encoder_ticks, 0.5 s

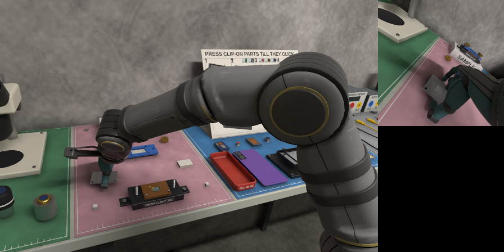R joints -27 25 -13 97 -35 34 83, 576 84 5, 11 13 -99, 78 -62 0, 35, tips 13 6 93, 13 72 94, 5 37 62. Torso joints 335. Base. Camera 107 358 407, 57 -70 -43, -75 -65 7
1744,2329,1896,3150,1651,2438,2987,35,13,6,93,13,72,94,5,37,62,335,0,0,2048

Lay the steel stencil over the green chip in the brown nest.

1743,2329,1895,3151,1650,2438,2988,10,13,15,90,13,64,91,5,37,61,335,0,0,2048
